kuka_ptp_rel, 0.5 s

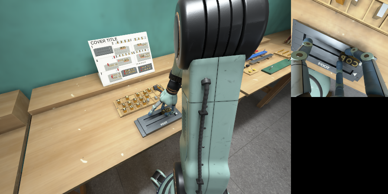R joints 56 8 125 28 47 45, 229 -265 39, 14 15 -98, -48 -85 -19, 71, tips 0 -82 147, 22 12 147, -20 11 145. Torso joints 204. Base. Camera 28 146 577, 45 -57 -69, -78 -62 0

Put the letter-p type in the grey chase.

GRIP(68.4)
SET_index({index_x -7.4, index_y -3.1, index_z 0.8})
SET_middle({middle_x 0.9, middle_y -1.1, middle_z 1.5})
